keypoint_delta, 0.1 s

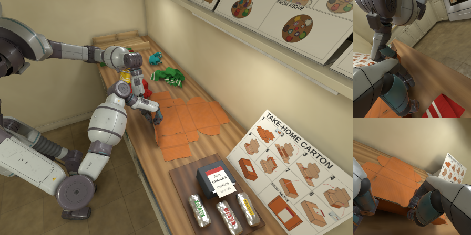R -113 741 722, 12 99 -1, 99 -12 -3, 0, tips 21 47 152, 30 63 153, 5 69 153. L -199 752 875, 12 99 3, -26 0 97, 40, tips 21 -28 153, 30 -88 154, 6 -88 155. Base. Camera 1659, 1 70 71, 100 -2 0

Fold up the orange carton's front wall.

R501502500499499500499500499t512525490i499493497m502485492 L502509492503500496501499505t500500500i500501500m500501499 B500500500
